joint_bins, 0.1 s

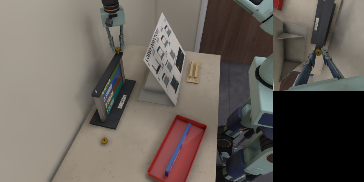R joints 27 59 37 57 -32 73 -113, 672 -118 242, 0 0 -100, 89 47 0, 25. Torso joints 439. Base. Camera 309 646 812, 24 -65 -72, -96 -29 -7

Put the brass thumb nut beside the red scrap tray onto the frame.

128 129 128 127 128 127 128 1 128 128 128 128
